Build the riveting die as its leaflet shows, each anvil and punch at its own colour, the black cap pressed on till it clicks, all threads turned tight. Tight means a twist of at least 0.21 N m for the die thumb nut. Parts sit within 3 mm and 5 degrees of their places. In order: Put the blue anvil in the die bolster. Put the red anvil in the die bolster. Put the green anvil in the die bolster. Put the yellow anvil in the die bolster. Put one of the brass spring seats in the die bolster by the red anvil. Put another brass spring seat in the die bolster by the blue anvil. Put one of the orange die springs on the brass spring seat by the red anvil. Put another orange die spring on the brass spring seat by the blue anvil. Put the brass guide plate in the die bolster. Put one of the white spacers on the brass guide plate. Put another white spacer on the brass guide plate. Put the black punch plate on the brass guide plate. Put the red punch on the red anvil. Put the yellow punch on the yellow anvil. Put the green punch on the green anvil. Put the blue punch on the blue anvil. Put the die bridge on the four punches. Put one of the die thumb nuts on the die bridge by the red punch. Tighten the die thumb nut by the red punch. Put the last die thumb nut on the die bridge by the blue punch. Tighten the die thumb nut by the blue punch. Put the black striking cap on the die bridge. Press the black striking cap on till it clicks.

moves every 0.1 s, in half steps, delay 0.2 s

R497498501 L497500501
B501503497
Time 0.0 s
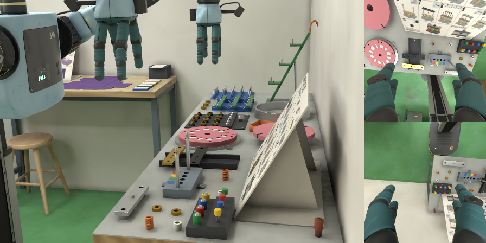C515 R469526458500600500514500599111t519434631i519566631m481566631r481434631e398473431 L515535560500600500486500401112t519566631i519434631m481434631r481566631e468492619

B503512490
B506523479
L501500510 B510534469
B513544461
B516553454
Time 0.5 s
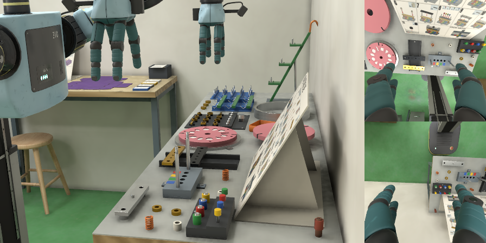C515 R468526461500600500519500598111t519434631i519566631m481566631r481434631e395473439 L520535561500600500481500402112t519566631i519434631m481434631r481566631e476492623

B518558448
R499500502 B519561445
B520563444
B519562444
B518559447
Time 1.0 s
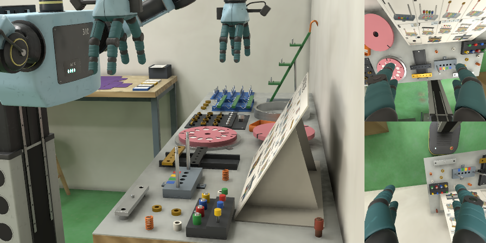C515 R467526476500600500538500593111t519434631i519566631m481566631r481434631e391473467 L536535564500600500463500407112t519566631i519434631m481434631r481566631e505492632

B516553452
B514546459
B511537467
B508527476
B504515486
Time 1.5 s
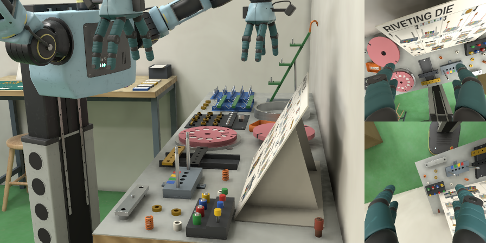C515 R468526489499600500553500585111t519434631i519566631m481566631r481434631e391473492 L552535564500600500448500415112t519566631i519434631m481434631r481566631e531492636

hold
hold
hold
hold
hold
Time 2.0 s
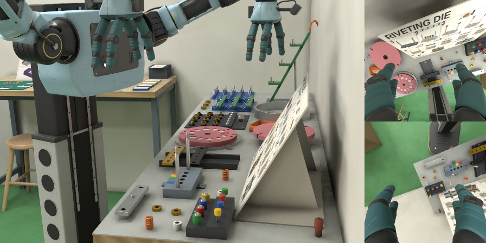C515 R467526489500600500555500584111t519434631i519566631m481566631r481434631e391473495 L552534562500600500445500416112t519566631i519434631m481434631r481566631e535492636

hold
hold
hold
hold
hold
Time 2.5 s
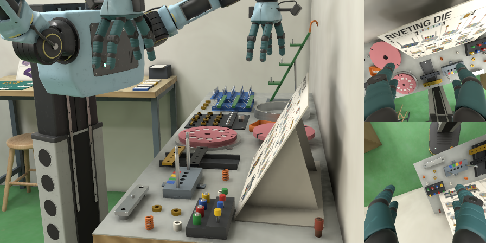C515 R468526489500600500555500584111t519434631i519566631m481566631r481434631e391473495 L553535563500600500445500416112t519566631i519434631m481434631r481566631e535492636

hold
hold
R496498499
R491498489501504496500
R481500475504508491500
R470504458508512484500e456532490
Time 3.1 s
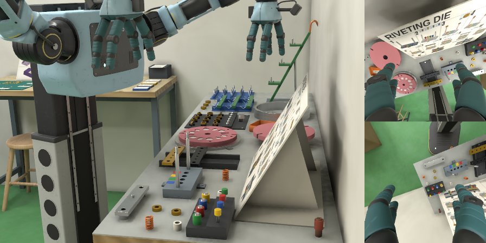C515 R468526489500600500555500584111t519434631i519566631m481566631r481434631e391474495 L553535563500600500445500416112t519566631i519434631m481434631r481566631e535492636

R462512446512516479500e440546486
R456522437518518473500e430564482
R456538437523516470500e427586476
R466556446527512467500
R485576461531506465500e450626464
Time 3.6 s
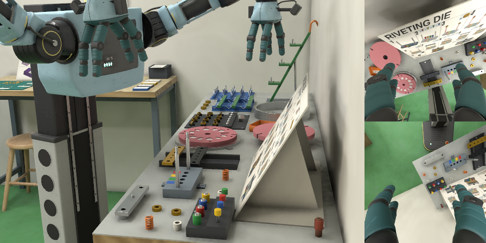C515 R462528479514599508562486577111t519434631i519566631m481566631r481434631e378484492 L553535563500600500445500416112t519566631i519434631m481434631r481566631e535492636

R514592486532496463500e470642458
R547604512533484465500e502652451
R579608541528470468500e538648446
R602608563518460476500e573638445 Le499500497
R614608574508450484500e598620447
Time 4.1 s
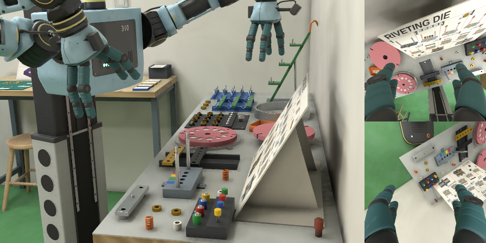C515 R463544474537588530554454571111t519434631i519566631m481566631r481434631e373512483 L553535562500600500445500416112t519566631i519434631m481434631r481566631e535492636

R616606578494444491500e620586453
R611606574481438499500e635554460
R600602567467436507500e638526470
R586592555457436510500e639504480
R572580541451438513500e635484489
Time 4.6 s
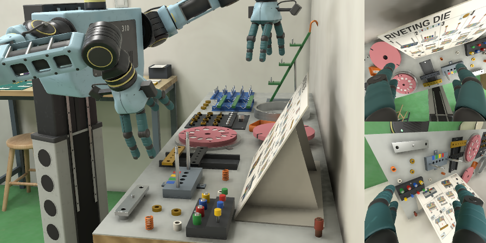C515 R485567488530584545521448583111t519434631i519566631m481566631r481434631e396530474 L553535562500600500445500416112t519566631i519434631m481434631r481566631e535492636

R559566523446444512500e618470497
R547552505445450514500e606460503
R537536491446456512500e591456508
R527524484452462511500e575458510
R519514482461472508500e553464511
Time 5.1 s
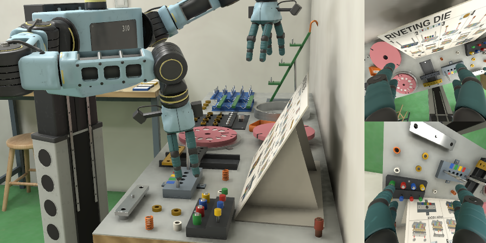C515 R498582494507597522487479597111t519434631i519566631m481566631r481434631e419525474 L553535563500600500445500416112t519566631i519434631m481434631r481566631e535492636

R511506483472480506500e539470509
R505502489483490503500e523484506
R502500494
hold
hold
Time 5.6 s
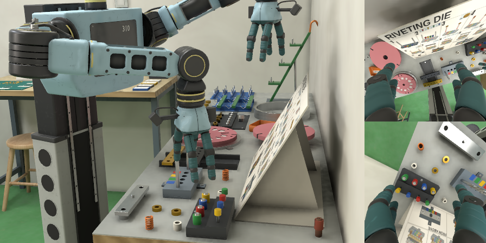C515 R501585490500600501471499596111t519434631i519566631m481566631r481434631e426519475 L553535563500600500445500416112t519566631i519434631m481434631r481566631e535492636

hold
hold
hold
hold
R496496502
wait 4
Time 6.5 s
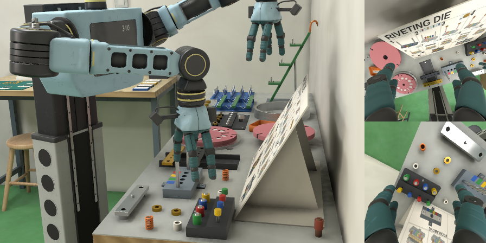C515 R501585490500600500471500596111t519434631i519566631m481566631r481434631e426519475 L553535563500600500445500416112t519566631i519434631m481434631r481566631e535492636

R499498502t500512500i500488500m500488500r500512500
R499496502499500502500
R499498502t500511500i500489500m500489500r500511500
R499502502t500510499i500490499m500490499r500510499
R498506503t500511500i500489500m500489500r500511500
R498510503t500511500i500489500m500489500r500511500
R499512502t500512500i500488500m500488500r500511500
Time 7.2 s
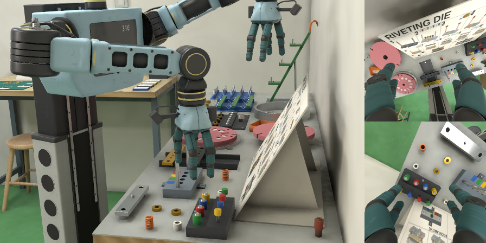C515 R501585490499600500471500596084t519451631i519551631m481551631r481449631e427519475 L553535563500600500445500416112t519566631i519434631m481434631r481566631e535492636

R499514502t500512500i500489500m500489500r500511500
R499516502t500512500i500489500m500489500r500511500
R499518502t500512500i500488500m500488500r500512500
R499520502t500512500i500488500m500488500r500512500
R499520502500498500500t500505500i500488500m500488500r500512500
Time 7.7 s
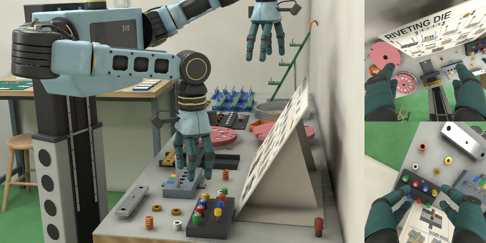C515 R501588490499600500471500596049t519469631i519535631m481535631r481465631e427521475 L553535563500600500445500416112t519566631i519434631m481434631r481566631e535492636

R498520503t500505500i500494500m500494500r500506500
R499520502t500501500
R499518502t500506499i500493498m500493498r500507498
R499518502t500501499i500498499m500498499r500502499
R497516501t500505499i500492498m500492498r500508498
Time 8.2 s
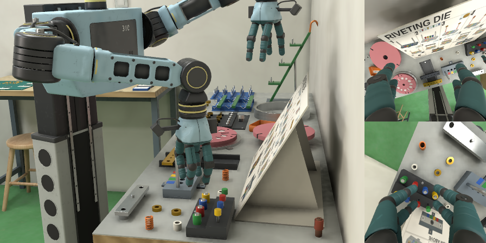C515 R501592490499600500470500595029t519478631i519523631m481523631r481477632e428522476 L553535563500600500445500416112t519566631i519434631m481434631r481566631e535492636

R497514501t500499501i500501501m500501501r500500501
R497512501t500499501i500501501m500501501r500499501
R499510502
R499510502t500499500
R499508502
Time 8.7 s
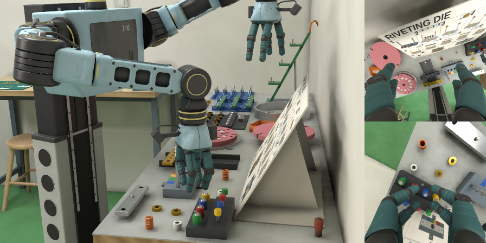C515 R501595490499600500470500595023t519480631i519520631m481520631r481480631e428524476 L553535563500600500445500416112t519566631i519434631m481434631r481566631e535492636

R499508502
R498506503
R498504503
R499504502
hold
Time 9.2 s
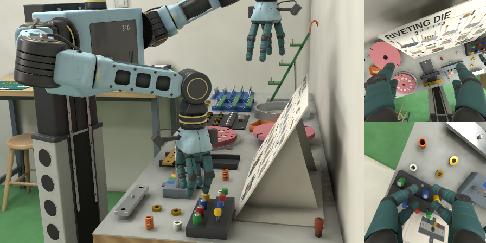C515 R501597490499600500470500595024t519480631i519520631m481520631r481480631e428524476 L553535563500600500445500416112t519566631i519434631m481434631r481566631e535492636

hold
hold
hold
R497512501
R497528501
R497542501
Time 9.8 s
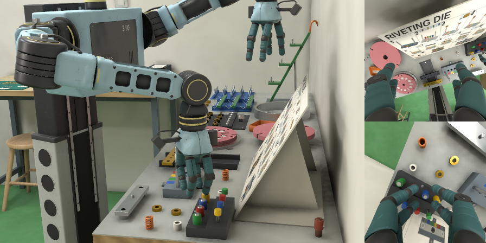C515 R501598490499600500470500595024t519480631i519520631m481520631r481480631e428525476 L553535563500600500445500416112t519566631i519434631m481434631r481566631e535492636

R499546502
R499540502
R498532503499500497500
hold
hold
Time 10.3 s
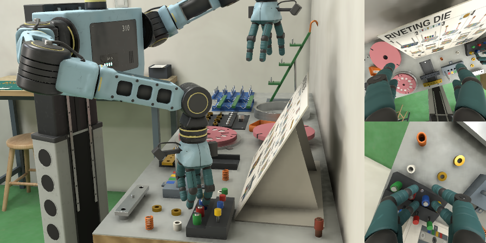C515 R501605490499600500470500595024t519480631i519520631m481520631r481480631e430528476 L553535563500600500445500416112t519566631i519434631m481434631r481566631e535492636

R499502502
hold
hold
hold
Rm500494499r500507499
Rm500491498r500509498
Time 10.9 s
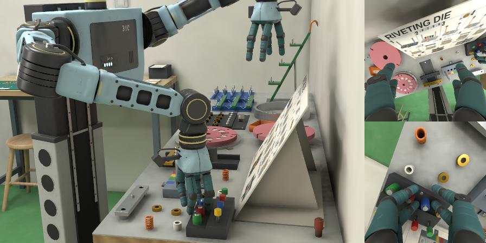C515 R501608490500600500470500595024t519480631i519520631m481520631r481480631e429529476 L553535563500600500445500416112t519566631i519434631m481434631r481566631e535492636

Rm500491497r500509497
Rm500491497r500509497
hold
hold
Rm500492497
hold
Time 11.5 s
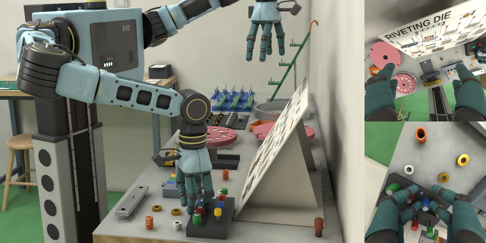C515 R501608490500600500470500595024t519480631i519520631m481515630r481485630e429529476 L553535563500600500445500416112t519566631i519434631m481434631r481566631e535492636

hold
R499486502
R499474502
R499458502500496500500
R501448506500488500500
R508444513500462500500
R517444521500432500500e517476504
R523454530499404502500e532480509
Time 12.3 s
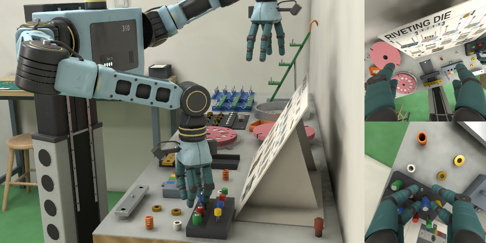C515 R501601490500600500467500594024t519480631i519520631m481515630r481485630e429526476 L553535563500600500445500416112t519566631i519434631m481434631r481566631e535492636

R526462537499384502500e534480511
R528472541499374502500
R527478542500370500500
R525484541500368500500
R523488542501368498500
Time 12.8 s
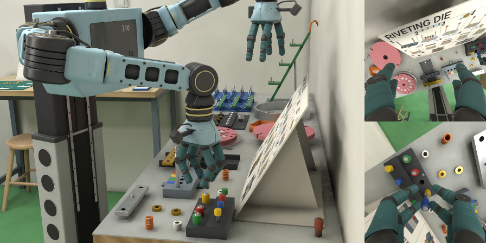C515 R507593496500600500413500550024t519480631i519520631m481515630r481485630e435522478 L553535563500600500446500416112t519566631i519434631m481434631r481566631e535492636

R520492542501368498500
R517494543500368500500
R513496545500366500500
R513498545500366500500e530496516
R509500547501366498500
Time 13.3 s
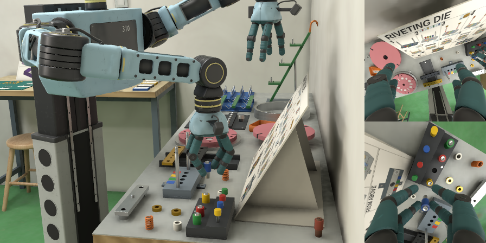C515 R511591504500600500408500461024t519480631i519520631m481515630r481485630e440522481 L553535563500600500445500416112t519566631i519434631m481434631r481566631e535492636

R506500545501368498500
R501502546500368500500
R497502548500368500500
R491504549500368500500
R487506549500368500500
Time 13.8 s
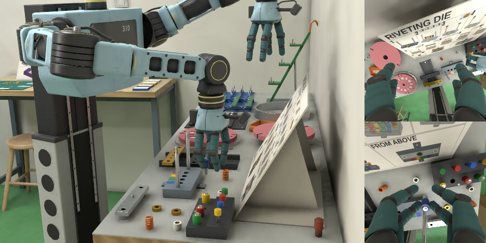C515 R513592514500600500477500403024t519480631i519520631m481515630r481485630e445522483 L553535563500600500445500416112t519566631i519434631m481434631r481566631e535492636

R479510553500368500500
R469512554500368500500
R455514557500370500500e500500500
R441518557502374501500e493496496
R426522554502394501500e485498490
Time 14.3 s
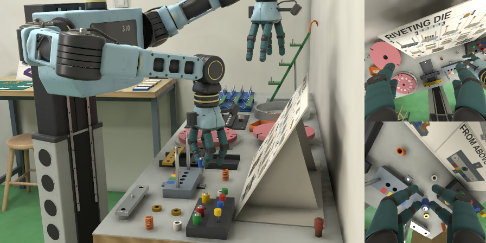C515 R509593524500600499563499423024t519480631i519520631m481515630r481485630e446523484 L553535563500600500445500416112t519566631i519434631m481434631r481566631e535492636

R420526548502418501500e481506489
R435528533502448501500
R455528520
R474522509
R488512504500496500500
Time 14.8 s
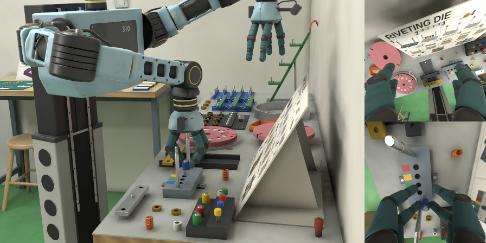C515 R496598533500600500597500475024t519480631i519520631m481515630r481485630e443524482 L553535563500600500445500416112t519566631i519434631m481434631r481566631e535492636

hold
hold
R497500501
hold
hold
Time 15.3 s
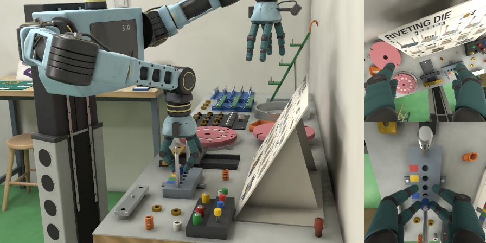C515 R494601534500600500597500478024t519480631i519520631m481515630r481485630e442525482 L553535563500600500445500416112t519566631i519434631m481434631r481566631e535492636

hold
R499502502499500502500
R500508500
R497512501
R497514501
R497512501
R499510502
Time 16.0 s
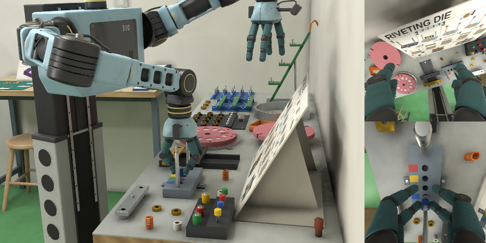C515 R494603534499600500597501478024t519480631i519520631m481515630r481485630e443525482 L553535563500600500445500416112t519566631i519434631m481434631r481566631e535492636

R499506502
hold
hold
hold
R497504501
R499510502
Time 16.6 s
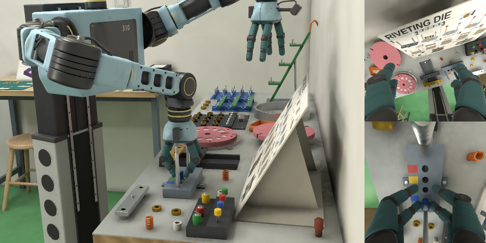C515 R494604534499600500597501478024t519480631i519520631m481515630r481485630e443526482 L553535563500600500445500416112t519566631i519434631m481434631r481566631e535492636

R499514502
R499514502
R497510501
hold
hold
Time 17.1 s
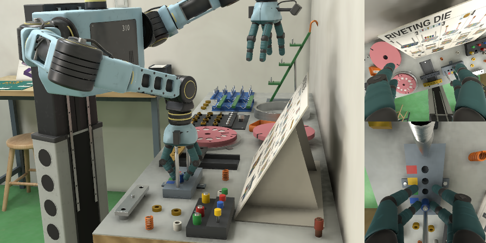C515 R494607534499600500597501478024t519480631i519520631m481515630r481485630e443527483 L553535563500600500445500416112t519566631i519434631m481434631r481566631e535492636

hold
Rm500494498r500506498
R499496502m500498499r500502499
R499480502t500499500i500501500m500501500r500499500
R500462500500504500500m500501500r500499500
R511444495500528500500m500501500r500499500
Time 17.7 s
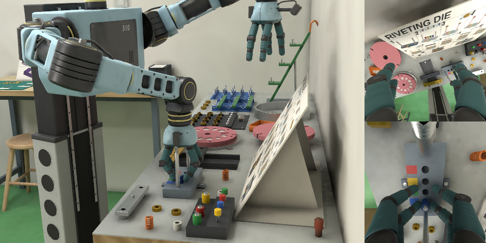C515 R494607534499600500597501478024t519480631i519520631m481516630r481485630e443527483 L553535563500600500445500416112t519566631i519434631m481434631r481566631e535492636

R522434488500556500500
R533436479498588499500m500503500r500497500
R536446471500610500500
R536456464500624500500t500501500m500503501r500497501
R534462460500630500500
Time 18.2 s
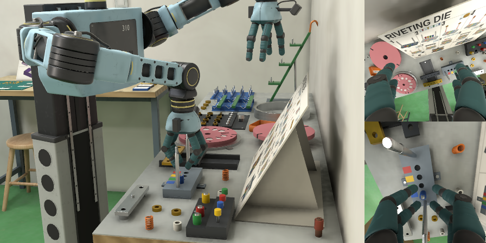C515 R498596532500600500585500448026t519479631i519521631m481518630r481482630e443523482 L553535563500600500445500416112t519566631i519434631m481434631r481566631e535492636

R531468458498632499500e498486499 Le499502497
R524472456498632499500m500501500r500499500
R521476454498632499500
R518478452498632499500
R513482448498632499500
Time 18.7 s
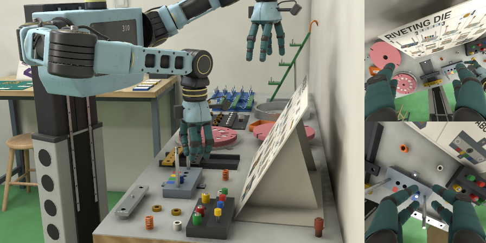C515 R505589523499600500511500401025t519480631i519521631m481520631r481480631e442521481 L553535563500600500445500416112t519566631i519434631m481434631r481566631e535492636

R509484446498630499500
R505486446500632500500
R502488443500632500500e484494492
R498492441500632500500e479494491
R495494439498632499500e478496490
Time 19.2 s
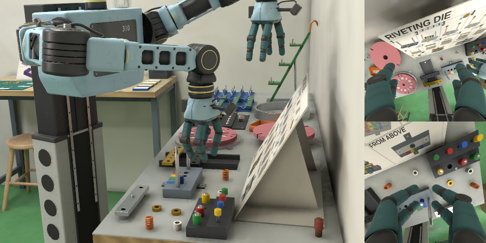C515 R507585513500600500428500431025t519480631i519521631m481521631r481480631e439520480 L553535563500600500445500416112t519566631i519434631m481434631r481566631e535492636

R492498437498630499500e478500490
R488502435498630499500e473502489
R482508433500630500500e473504489
R477514430500632500500e469504489
R473524429500630500500
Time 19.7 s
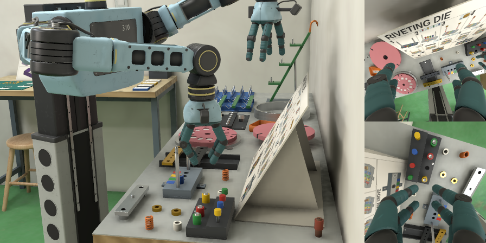C515 R507585500500600500401500515025t519480631i519521631m481521631r481480631e433520477 L553535563500600500445500416112t519566631i519434631m481434631r481566631e535492636

R471536428500628500500
R471554432500616500500
R470570441499598502500
R477580458499568502500
R485580476497540501500
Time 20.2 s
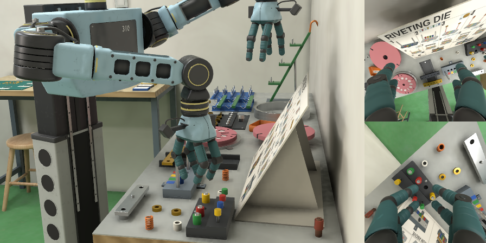C515 R502592486500600501449500586025t519480631i519521631m481521631r481480631e427523475 L553535563500600500445500416112t519566631i519434631m481434631r481566631e535492636

R492568490498518499500
R497550498
R497528501
hold
hold
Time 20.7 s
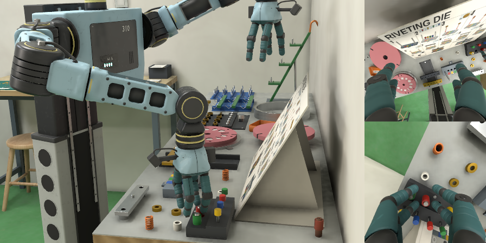C515 R499606481500600500471500596025t519480631i519521631m481521631r481480631e427528476 L553535563500600500445500416112t519566631i519434631m481434631r481566631e535492636

R499500502
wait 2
Rm500494500r500506500
Rm500491498r500509498
hold
Rm500491497r500509497
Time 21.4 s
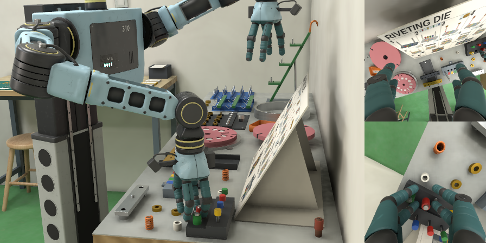C515 R499607481500600500471500596025t519480631i519521631m481518631r481482631e427528476 L553535563500600500445500416112t519566631i519434631m481434631r481566631e535492636

hold
Rm500492497r500508497
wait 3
R499486502
R499474502
R501458506500498500500
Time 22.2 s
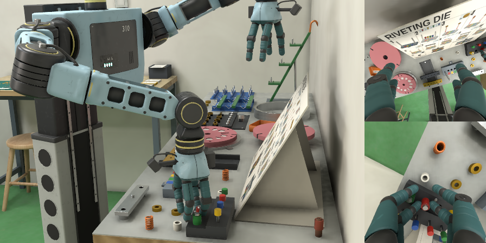C515 R499607481500600500471500596025t519480631i519521631m481515630r481485630e427528476 L553535563500600500445500416112t519566631i519434631m481434631r481566631e535492636

R506450513500494500500
R520448535500480500500
R538450562500466500500e543478512
R554460596500448500500
R560468622500434500500
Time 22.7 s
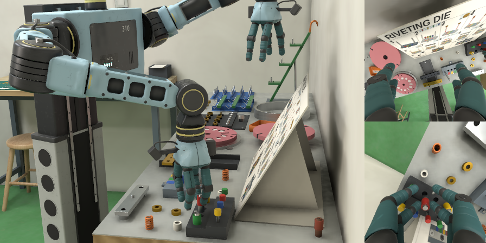C515 R501599484500600500465500594025t519480631i519521631m481515630r481485630e428525476 L553535562500600500445500416112t519566631i519434631m481434631r481566631e535492636

R557478642500424500500
R546484654500420500500
R526490659500418500500
R501498660500420500500
R469506655501428498500
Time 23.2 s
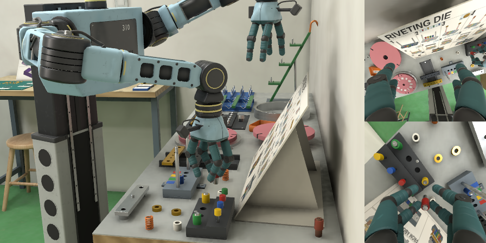C515 R512594509500600499426500567025t519480631i519521631m481515630r481485630e444523483 L553535563500600500445500416112t519566631i519434631m481434631r481566631e535491636

R439514642503436499500e527500518
R419520614503452499500e508502506
R411524583502468501500
R429526549
R452528525502492501500
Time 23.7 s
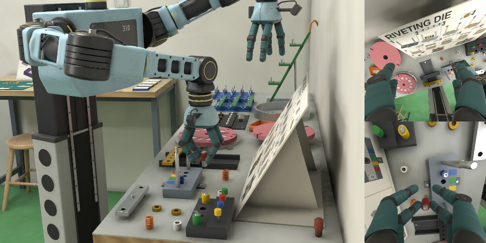C515 R504596537500600499404501527025t519480631i519521631m481515630r481485630e450524486 L553535563500600500445500416112t519566631i519434631m481434631r481566631e535492636

R473522511
hold
hold
hold
hold
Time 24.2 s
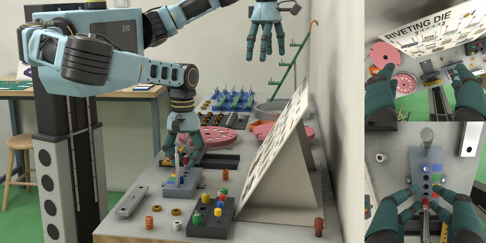C515 R496600542500600500402500522025t519480631i519521631m481515630r481485630e449526486 L553535563500600500445500416112t519566631i519434631m481434631r481566631e535492636

R497504501
R497510501
R497514501
R499514502
R499512502
R497510501
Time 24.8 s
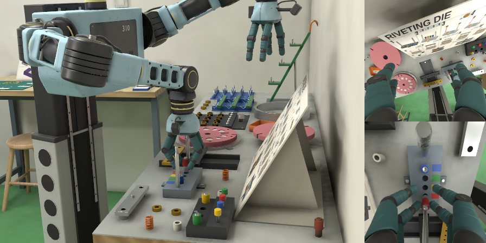C515 R496602542500600500403500522025t519480631i519521631m481515630r481485630e449527486 L553535563500600500445500416112t519566631i519434631m481434631r481566631e535492636

R497508501
hold
hold
hold
hold
